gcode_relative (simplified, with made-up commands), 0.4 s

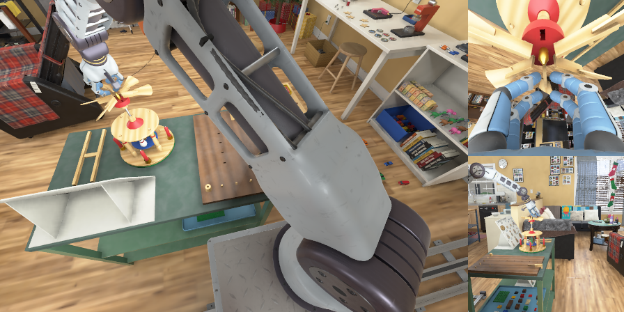R 891 485 303, 42 30 -86, -58 81 0, 13, tips 18 -15 146, 18 14 146, -18 14 147, -18 -14 146. Base. Camera 230 174 703, 55 -13 -82, -22 -98 0

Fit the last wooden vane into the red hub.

G91 G1 X1.5 Y-9.0 Z31.0 A2.4 B2.1 C-3.8 S19.5
M100 (thumb) 0.0 -3.1 0.1
M100 (index) 0.0 3.9 0.0
M100 (middle) 0.0 4.6 0.0
M100 (ring) 0.0 -4.4 0.0
